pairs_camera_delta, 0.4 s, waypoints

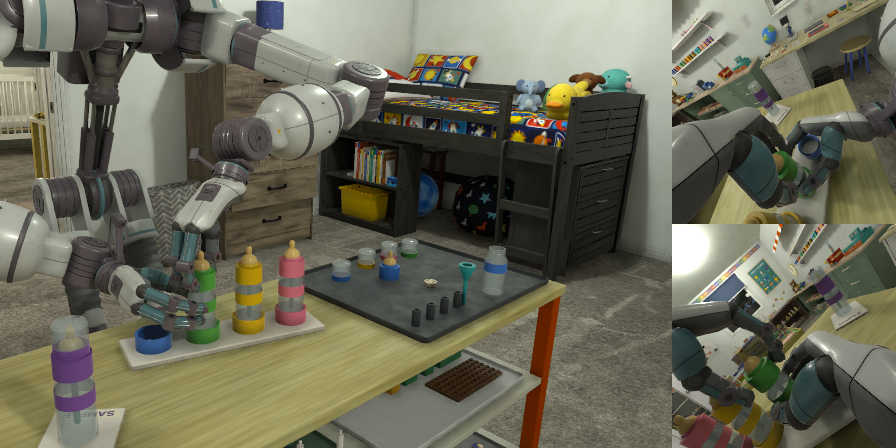R -244 142 1071, 95 25 15, 8 28 -96, 42, tips 22 26 153, 29 89 154, 6 89 154. L -241 87 1060, -5 96 28, 34 -25 91, 54, tips 21 -20 153, 30 -95 155, 6 -95 154. Base. Camera 509, 4 -96 -27

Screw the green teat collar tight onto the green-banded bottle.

R: position x=+0 y=+1 z=+0 rotation rx=+0.0 ry=+0.5 rz=+0.3 grip=-15 thumb thumb_x=+3 thumb_y=+36 thumb_z=-11 index index_x=+0 index_y=-23 index_z=-6 middle middle_x=+0 middle_y=-13 middle_z=-4 | L: position x=+0 y=+1 z=-5 rotation rx=+1.2 ry=-37.3 rz=-11.5 grip=+1 thumb thumb_x=+0 thumb_y=+0 thumb_z=+0 index index_x=+0 index_y=+0 index_z=+0 middle middle_x=+0 middle_y=+0 middle_z=+0 | base forward=-1 left=+0 turn_left=+0.0
